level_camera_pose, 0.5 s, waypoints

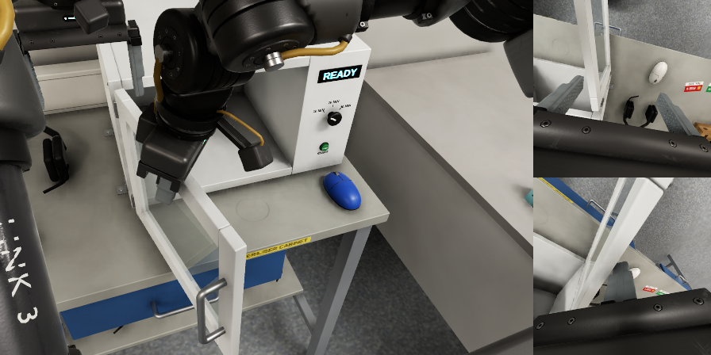R -93 389 378, -26 96 7, -24 0 -97, 0. L -202 318 480, 0 100 0, -93 0 -37, 110. Camera 1450, 5 68 73, 100 -8 0
R477597344474596507476500403000 L450579370500600500407500463110

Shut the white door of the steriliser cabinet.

R484599371473595518443500418004 L449580370500600500407500463110
